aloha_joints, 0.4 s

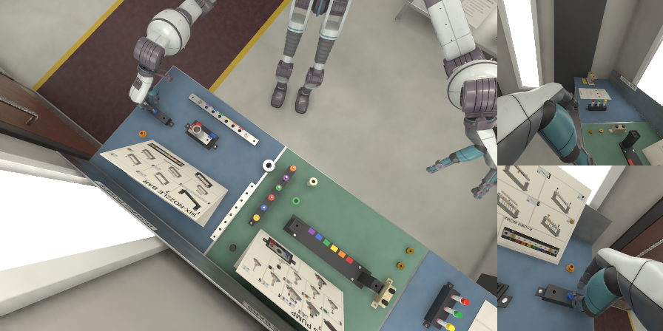R joints 26 41 12 102 23 -87 30, 642 -607 959, -2 1 -100, 82 -57 -2, 6, tips 21 39 153, 24 77 155, 9 54 93. L joints 52 48 -9 113 19 -101 97, 743 484 1237, 62 -16 -77, -26 -97 0, 119, tips 21 14 152, 30 -130 154, 6 -130 154. Torso joints 531. Base. Camera 990 -75 2014, -18 -6 -98, -25 97 -1
[0.915, 0.835, -0.157, 1.981, 0.335, -1.757, 1.699, 1.00, 0.021, 0.014, 0.152, 0.030, -0.130, 0.154, 0.006, -0.130, 0.154, 0.454, 0.718, 0.207, 1.786, 0.400, -1.524, 0.524, 0.05, 0.021, 0.039, 0.153, 0.024, 0.077, 0.155, 0.009, 0.054, 0.093, 0.531, 0.000, 0.000, 0.000]

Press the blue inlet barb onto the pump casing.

[0.915, 0.835, -0.157, 1.981, 0.335, -1.757, 1.699, 1.00, 0.021, 0.014, 0.151, 0.030, -0.130, 0.154, 0.006, -0.130, 0.154, 0.446, 0.704, 0.199, 1.742, 0.381, -1.459, 0.515, 0.05, 0.022, 0.038, 0.153, 0.024, 0.076, 0.155, 0.009, 0.054, 0.092, 0.531, 0.000, 0.000, 0.000]
